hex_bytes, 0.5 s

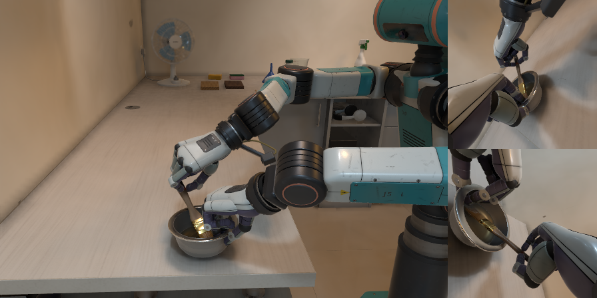R -84 340 687, -46 87 18, -69 -22 -69, 0, tips 19 36 104, 19 59 105, 7 33 70, -8 29 64, -17 31 56. L 4 373 573, -17 98 13, 78 21 -60, 0, tips 16 -41 121, 21 -53 120, 6 -53 123, -8 -28 64, -17 -31 57. Camera 418, 0 34 94, 100 -1 0

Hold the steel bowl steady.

800800800800800800E2E7EA77D8047E488B80C80081888A7FF8038577EE7FF875800800800800800800FFF7F780E80D800800800800800800800800800800800800
